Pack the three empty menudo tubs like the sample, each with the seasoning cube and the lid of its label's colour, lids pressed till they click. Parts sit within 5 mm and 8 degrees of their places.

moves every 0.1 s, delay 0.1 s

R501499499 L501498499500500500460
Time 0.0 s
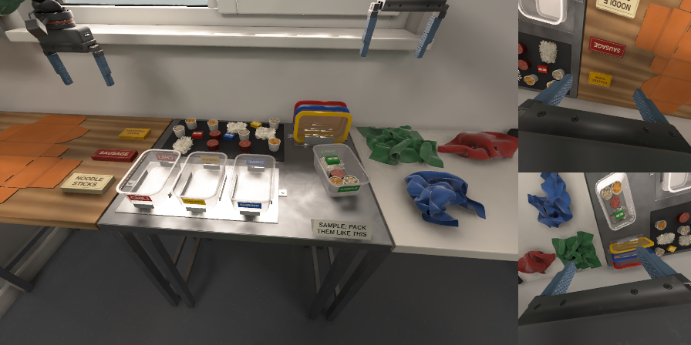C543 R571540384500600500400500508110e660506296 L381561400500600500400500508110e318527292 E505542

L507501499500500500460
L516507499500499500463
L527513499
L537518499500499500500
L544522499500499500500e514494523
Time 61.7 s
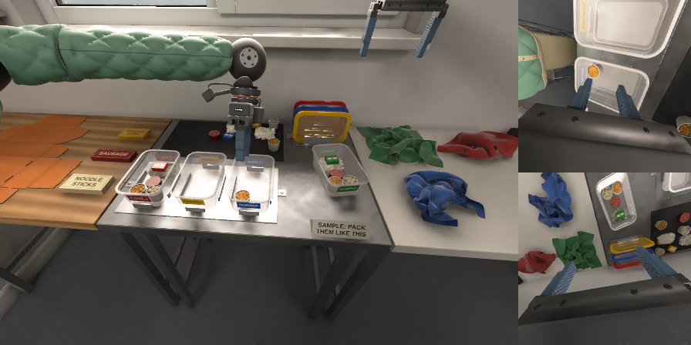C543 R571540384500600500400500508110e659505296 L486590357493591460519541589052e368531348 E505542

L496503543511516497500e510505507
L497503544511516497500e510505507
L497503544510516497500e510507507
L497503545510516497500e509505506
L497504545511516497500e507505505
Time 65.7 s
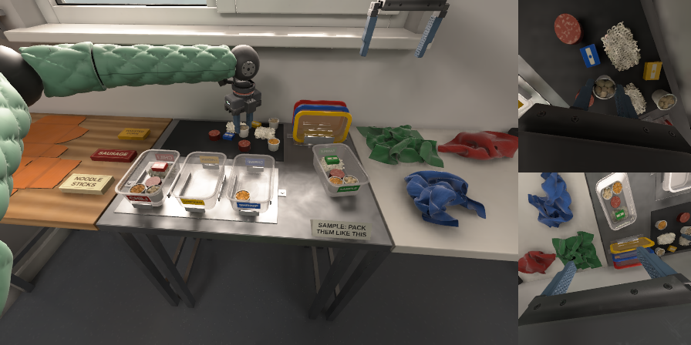C543 R571540383500600500400500508110e660505295 L483604412494600507576500565039e373539352 E505542

L505463475500493500500
L507475461500489500500e499488497
L508489451500485500500e497492497
L508497446499483500500e498495498
L508499447499483500500e499496499
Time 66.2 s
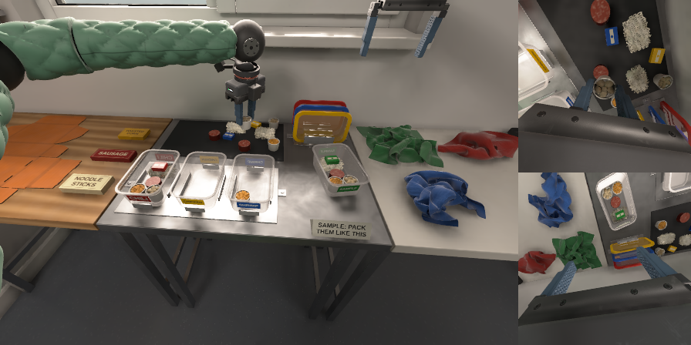C543 R571540384500600500400500508110e660505296 L487590397493600506566500575039e372531350 E505542

L508500445499483500500e501497500
L509499445500483500500e502497501
L509499445500483500500e504497502
L508499445499483500500e506495502
L508499446499483499500e508494502
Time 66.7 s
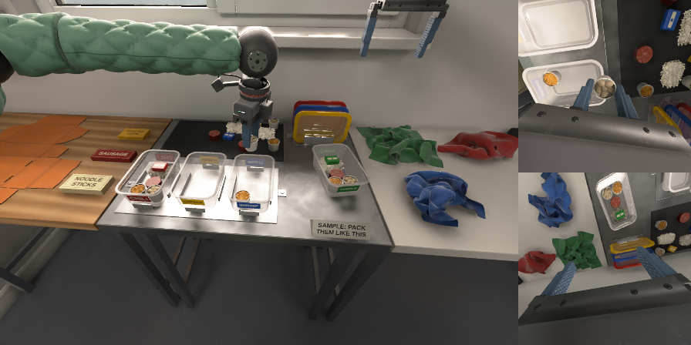C543 R571540384500600500400500508110e660506296 L491590369491600504539499592039e372527349 E505542

L509500445499483499500
L508504450499485500500
L507510455499487500500
L504516471500491500500
L501518488e505508505
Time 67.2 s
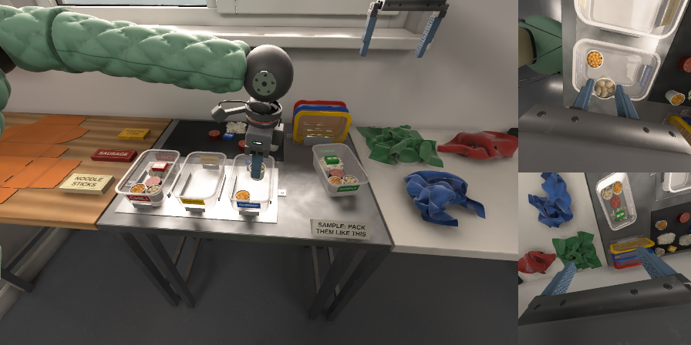C543 R571540384500600500400500508110e659505296 L496592343491600501512500599039e376523351 E505542

L500512496
hold
hold
hold
hold
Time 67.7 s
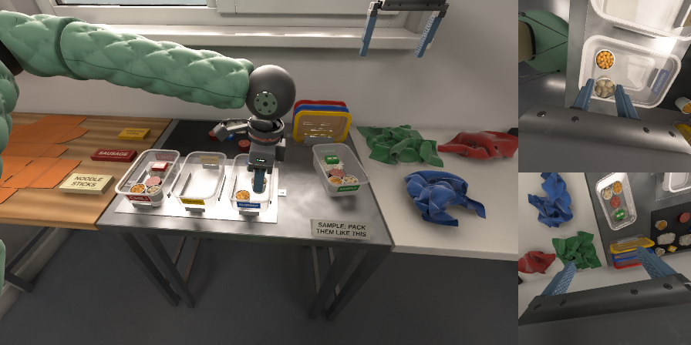C543 R571539384500600500400500508110e659505296 L496597340491600501509500600039e378525352 E505542

L499508500
L499517500
L499522500
L499520500
L499515499
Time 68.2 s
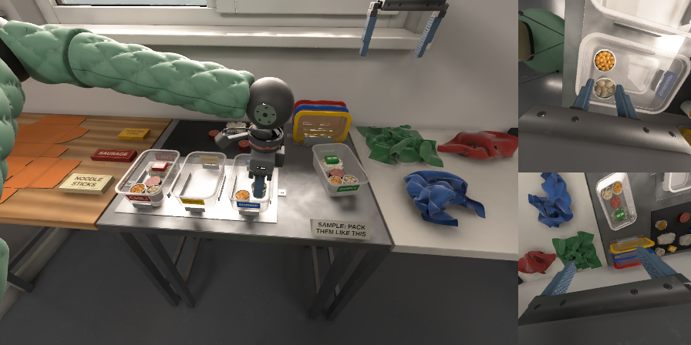C543 R571539384500600500400500508110e659505296 L496603340491600501509500600039e378528353 E505542

L499511498
L499505499
L499501499500500499505
hold
hold
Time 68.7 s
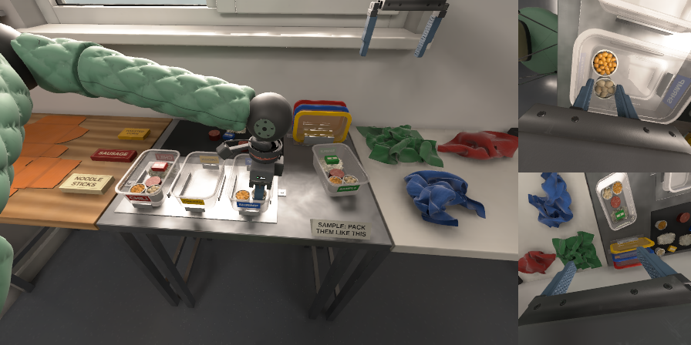C543 R571539384500600500400500508110e659505296 L496609340491600501509500600039e378532354 E505542

hold
L500498499499500500500
L500497499494499500500
L499496498488499499500
L499496497483499498500e492514499
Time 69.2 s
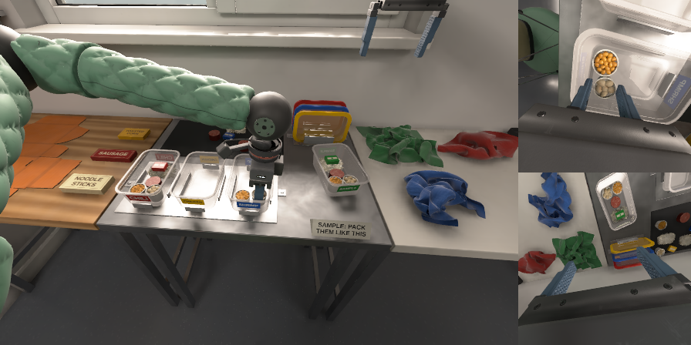C543 R571539384500600500400500508110e659505296 L497608340492600497508504600044e378533354 E505542

L499495496481499498500
L499495496481499498500
L499495496482500498500
L499496496483500498500
L500496497486499499500
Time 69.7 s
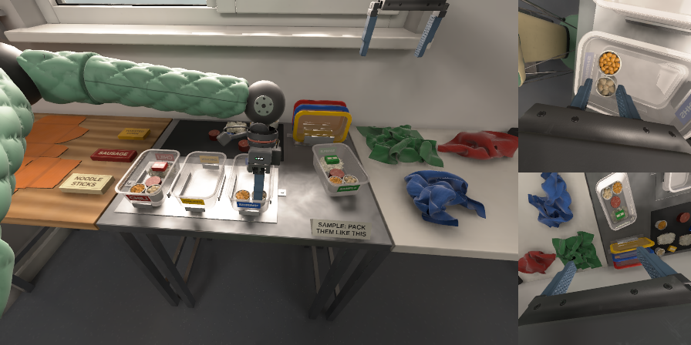C543 R571539384500600500400500508110e659505296 L496606338495594465508535593044e374540354 E505542

L499497497492499499500
L499498498
hold
L500499499
hold
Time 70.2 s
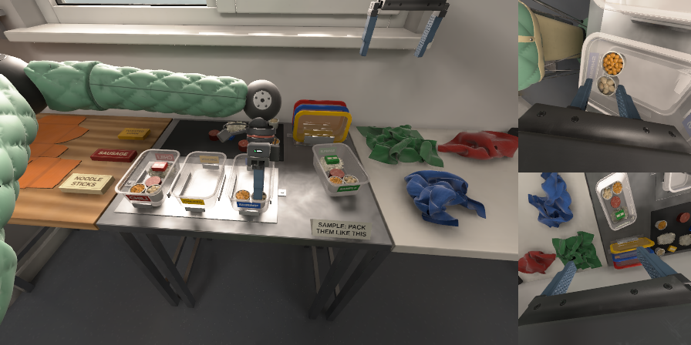C543 R571539384500600500400500508110e659505296 L496606337497588453507547588044e373545354 E505542

hold
L499488505
L500476511e505490501
L501464519e504482500
L501461526502500500500
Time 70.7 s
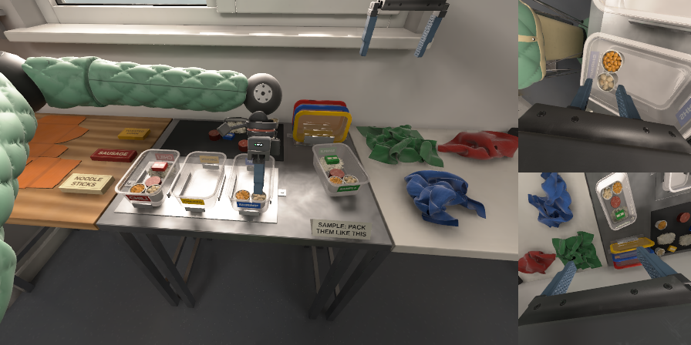C543 R571540384500600500400500508110e659505296 L497601340497588453507547588044e374543353 E505542

L501472539506501499500
L502486551509501498521e507494503
L502498558511500497500e508499504
L501503560513500496500e508502504
L501505558514500496500e507504504
